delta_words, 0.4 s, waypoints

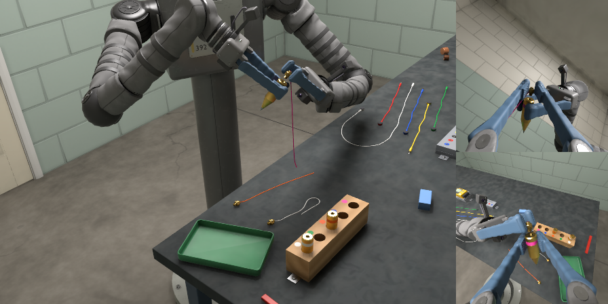R 86 441 992, 72 67 -21, -20 -9 -98, 17. L 115 405 998, -46 -59 -66, -50 -44 74, 12. Camera 1594, -4 52 86, 100 8 0

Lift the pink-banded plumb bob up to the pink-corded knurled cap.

R left 1 close 17 L left 2 down 5 near 1 close 12
